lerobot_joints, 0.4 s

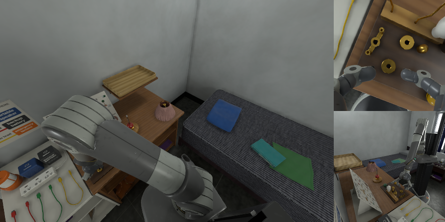R joints -51 41 -5 115 -6 6 97, 463 404 830, 26 19 -94, 68 -73 4, 43, tips 0 -36 159, 30 121 160, 0 31 160, -30 121 160. Torso joints 780. Base. Camera 12 123 1650, 62 -29 -73, -43 -90 0
{"j1.pos": -51.2, "j2.pos": 40.9, "j3.pos": -5.2, "j4.pos": 114.9, "j5.pos": -5.9, "j6.pos": 6.4, "j7.pos": 97.2, "grip.pos": 28, "thumb_x.pos": 0.0, "thumb_y.pos": -35.8, "thumb_z.pos": 159.2, "index_x.pos": 30.3, "index_y.pos": 121.1, "index_z.pos": 160.3, "middle_x.pos": 0.0, "middle_y.pos": 30.6, "middle_z.pos": 160.3, "ring_x.pos": -30.3, "ring_y.pos": 121.0, "ring_z.pos": 160.3, "t1.pos": 780.3, "forward.pos": 0.0, "left.pos": 0.0, "turn_left.pos": 0.0}

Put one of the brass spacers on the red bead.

{"j1.pos": -50.6, "j2.pos": 41.2, "j3.pos": -4.7, "j4.pos": 114.9, "j5.pos": -5.7, "j6.pos": 6.1, "j7.pos": 97.2, "grip.pos": 25, "thumb_x.pos": 0.0, "thumb_y.pos": -33.6, "thumb_z.pos": 157.3, "index_x.pos": 30.3, "index_y.pos": 124.6, "index_z.pos": 156.9, "middle_x.pos": 0.0, "middle_y.pos": 30.5, "middle_z.pos": 159.5, "ring_x.pos": -30.3, "ring_y.pos": 124.7, "ring_z.pos": 156.9, "t1.pos": 780.3, "forward.pos": 0.1, "left.pos": 0.0, "turn_left.pos": 0.0}
